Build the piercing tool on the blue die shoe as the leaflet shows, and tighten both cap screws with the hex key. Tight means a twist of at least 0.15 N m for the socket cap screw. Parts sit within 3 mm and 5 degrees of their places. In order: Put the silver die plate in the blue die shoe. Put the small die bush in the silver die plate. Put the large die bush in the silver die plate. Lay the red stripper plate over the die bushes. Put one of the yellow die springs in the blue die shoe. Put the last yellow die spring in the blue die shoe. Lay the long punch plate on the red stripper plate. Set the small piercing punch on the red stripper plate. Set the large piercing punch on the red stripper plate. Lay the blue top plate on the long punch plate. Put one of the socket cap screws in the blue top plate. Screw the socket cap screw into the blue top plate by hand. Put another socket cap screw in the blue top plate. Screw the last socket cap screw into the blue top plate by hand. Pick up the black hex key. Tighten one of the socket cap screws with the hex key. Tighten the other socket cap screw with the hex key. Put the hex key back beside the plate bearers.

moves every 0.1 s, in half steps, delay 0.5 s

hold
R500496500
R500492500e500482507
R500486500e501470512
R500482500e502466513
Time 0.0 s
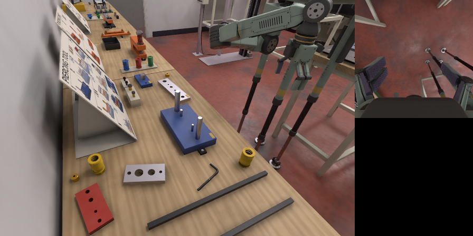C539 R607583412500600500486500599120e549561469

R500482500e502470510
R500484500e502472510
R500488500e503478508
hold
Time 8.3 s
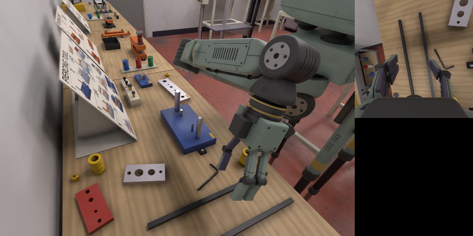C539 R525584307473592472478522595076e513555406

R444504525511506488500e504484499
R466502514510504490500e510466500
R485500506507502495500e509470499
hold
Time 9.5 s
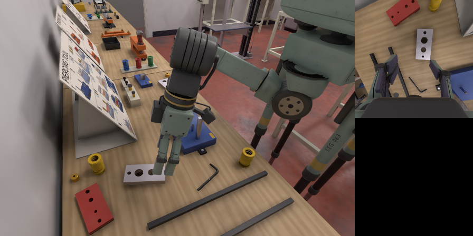C539 R493585320478597488489510599076e517553413

R463560514509504481500
R457580516511504480500
R460580516511504480500e486528488
R466570514508502484500e494508492
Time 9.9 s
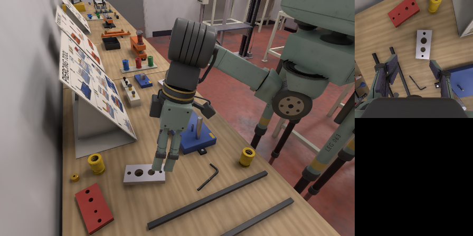C539 R492581321480597489489509599076e517551412

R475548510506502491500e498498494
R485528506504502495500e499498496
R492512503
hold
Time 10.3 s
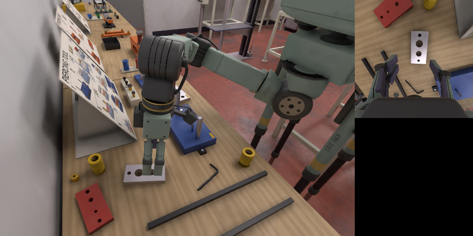C539 R484594324492600496492504600076e514558410

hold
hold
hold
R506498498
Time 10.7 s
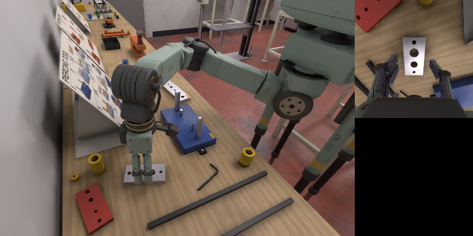C539 R480603326500600500494500600076e514558409

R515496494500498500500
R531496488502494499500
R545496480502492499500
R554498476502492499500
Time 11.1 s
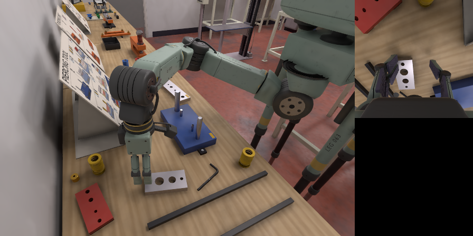C539 R480604326500600500494500600076e514558409

R554500476500494500500
R542504483500494500500
R526504489
R511502495
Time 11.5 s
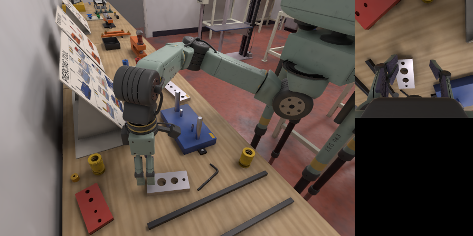C539 R484603324500600500491500600076e514557408

hold
hold
R503506500
R506512498
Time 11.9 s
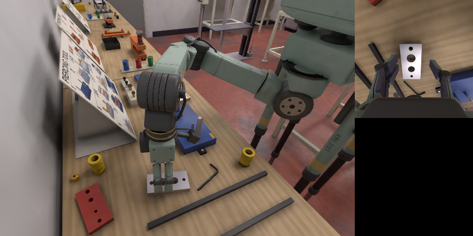C539 R493603320499600501487499599076e513556407

R507522500499500498500
R506528498
R504528499
R502522499
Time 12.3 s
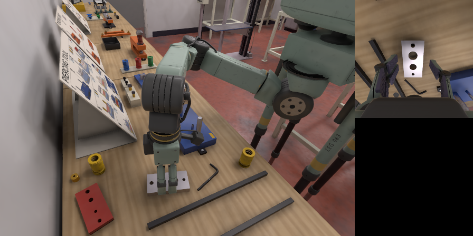C539 R495604319500600500487500599076e513556407

R500512500
R500504500
hold
R500500500500500500467
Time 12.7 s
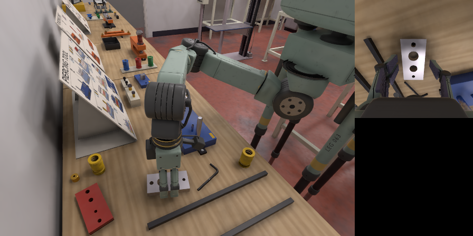C539 R496609319501600500487500599076e513559407

hold
hold
hold
hold
hold
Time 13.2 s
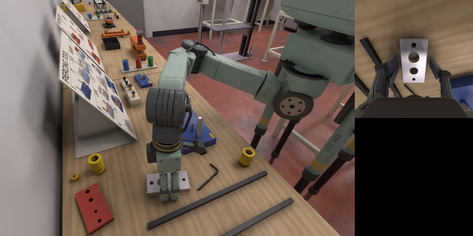C539 R496610319501600500487500599076e513560407

hold
hold
hold
hold
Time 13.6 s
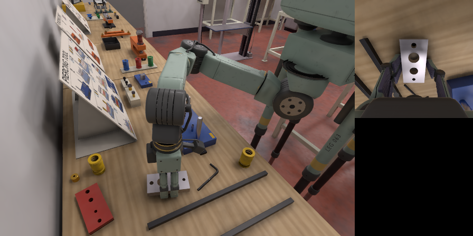C539 R496610319501600500487500599056e513560407

hold
hold
R500494500
R501486502
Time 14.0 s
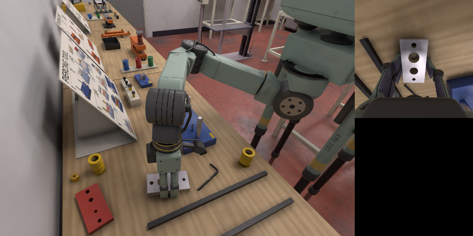C539 R496610319501600500487500599056e513560407

R504472509500506500500
R505456521500514500500
R510442539500524500500
R514434554500534500500
R518432571500544500500
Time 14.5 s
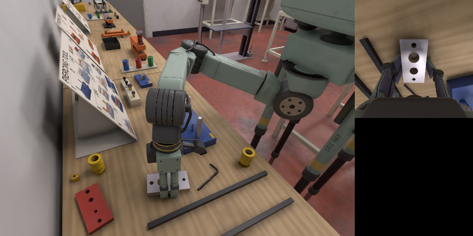C539 R496610319501600500487500599056e513559407

R520436577500550500500
R519436579500552500500
R520434581502554499500
R520438581502552499500
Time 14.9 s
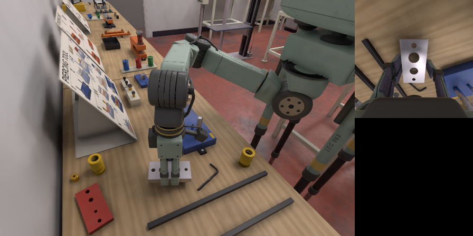C539 R498599327500600500503500600056e517554414

R522444583502554499500
R520456581500552500500
R520470581500552500500
R520486581500552500500
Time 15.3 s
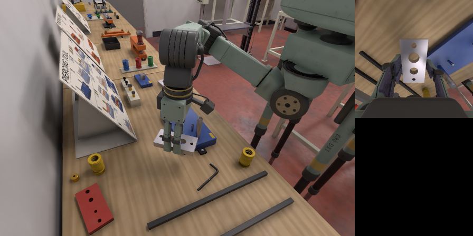C539 R502587342500600500539500592056e528546427

R520500577500550500500e560510553
R516516564499542498500e549518546
R511528551499532498500
R509540533502522499500
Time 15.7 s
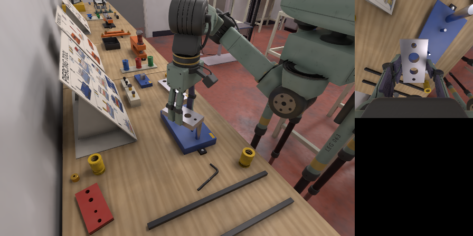C539 R506578360500600500570500571056e542541439

R505546518502512499500
R502546506500504500500
R500540503
R501528502
